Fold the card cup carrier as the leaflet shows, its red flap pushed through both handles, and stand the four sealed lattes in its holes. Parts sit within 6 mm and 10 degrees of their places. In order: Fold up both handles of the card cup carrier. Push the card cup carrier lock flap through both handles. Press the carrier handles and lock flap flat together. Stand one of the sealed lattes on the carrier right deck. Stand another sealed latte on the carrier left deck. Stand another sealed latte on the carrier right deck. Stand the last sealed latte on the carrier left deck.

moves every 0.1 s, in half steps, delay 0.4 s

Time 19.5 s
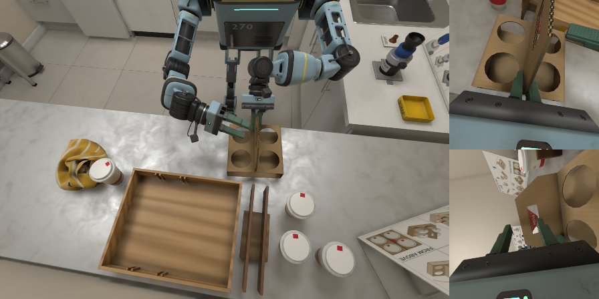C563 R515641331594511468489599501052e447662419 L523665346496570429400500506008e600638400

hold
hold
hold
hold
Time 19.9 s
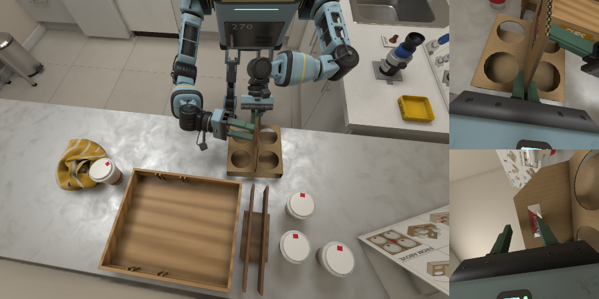C563 R517642331595500469500600500052e451665420 L523666346496570429400500506003e600638400

R492500503
R488498507
R501498504 L497502500
R518500501
R526500497
R523500497
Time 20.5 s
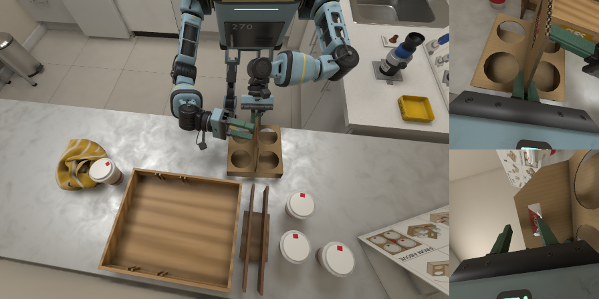C563 R517642332595500469500600500052e451665420 L523666346496570429400500506003e600638400

R519500498
R517502499
R514502499
hold
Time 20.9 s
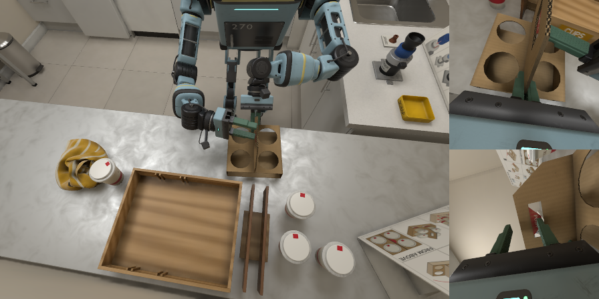C563 R520642332595500469500600500052e452665420 L522666346496570429400500506003e600638400

hold
hold
R497500502 L492484493498504501510
R487500503 L492464486496504501500
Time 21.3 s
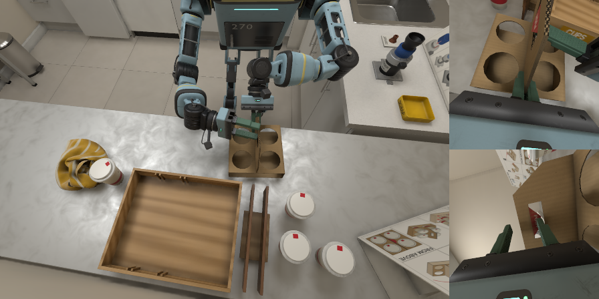C563 R522642331595500469500600500051e453665420 L523666346497570429400500505003e600638400

R484500502 L497444490490502500500
R487502500 L500440500490502500500e503466495
L500454500493502501500
L500476497494500499486
R503500500 L500492497
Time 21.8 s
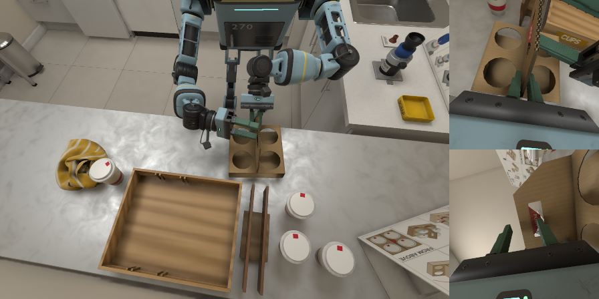C563 R520642332595500469500600500052e452665420 L522659344495568426400500506013e599635399

R507500499
R516500500 L500500500
R524500499 L500500500
R529498498
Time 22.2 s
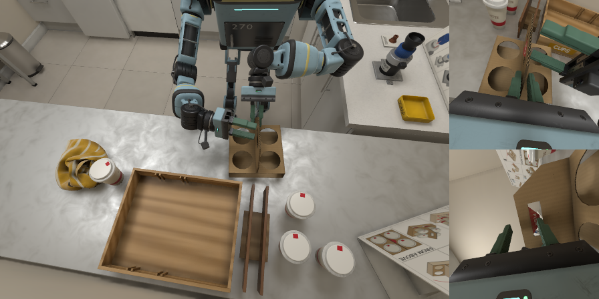C563 R519642332595500469500600500052e451665420 L522652344495564424400500507004e600631398

R533498500500500500500
R534494501
R537492502
R537488502
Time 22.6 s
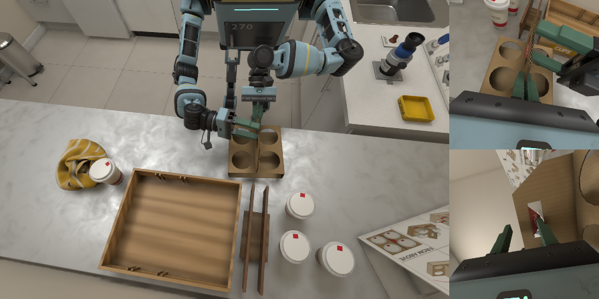C563 R522642331595500469499600500052e453665420 L523652343497564423400501504004e600631398

R536488500500498497494
R531490501
R527490502498498494486
R518494504
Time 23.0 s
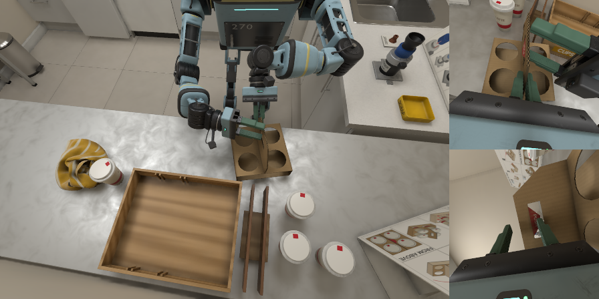C563 R525641331595502468498600500052e454665419 L525652343500564423400502502008e600631398

R510492503498500494482
R504498502
R504506505499498496489
R502506503
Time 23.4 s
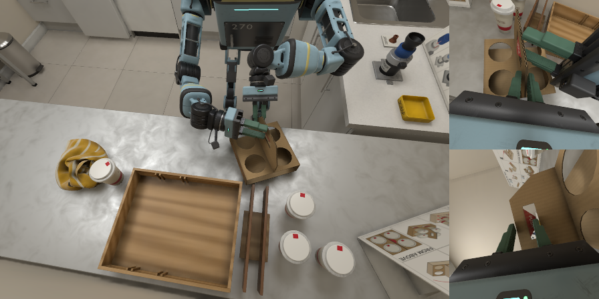C563 R527642331595503469497600501036e455664419 L525651343500563422400502501013e600630398

R505502503500498497500
R508502504
hold
hold
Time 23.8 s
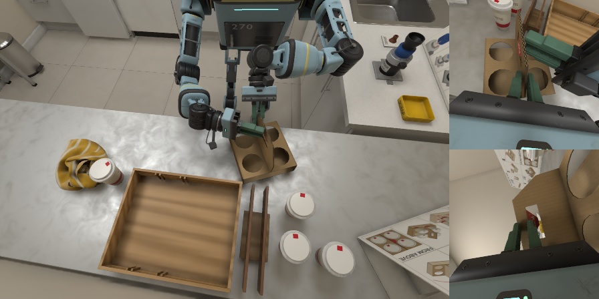C563 R525642331595501468499600500015e454665419 L523652344498565424400501503011e599631398

R502498503500496500509
R492496503500496500525
R485498504500494500500
R481502505502492499516 L490498500500508503507
